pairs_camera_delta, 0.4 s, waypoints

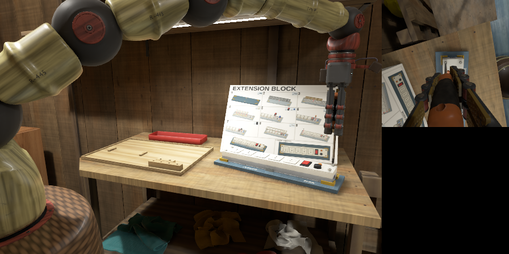R 407 1 731, 2 98 21, -60 18 -78, 27. Base. Camera 1130, -2 -98 -21

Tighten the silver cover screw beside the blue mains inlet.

position x=+0 y=+3 z=+0 rotation rx=+0.0 ry=-1.0 rz=-0.2 grip=-27 | base forward=+0 left=+0 turn_left=+0.0
